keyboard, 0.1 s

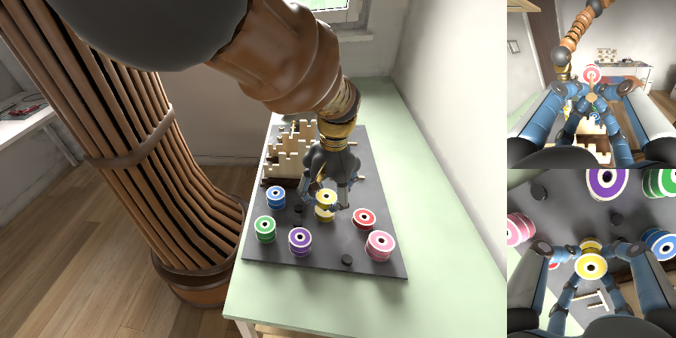R 145 517 445, 0 100 0, -25 0 97, 54, tips 0 -37 178, 36 -1 179, 0 36 178, -36 0 179. L 66 264 722, -18 -2 -98, -69 -71 14, 16, tips 0 18 178, 18 0 178, 0 -18 178, -18 0 178. Base. Camera 602, -7 66 75, 99 11 0

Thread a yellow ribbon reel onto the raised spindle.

R> a4 r19 w2 i3 e1 x16 L> x15
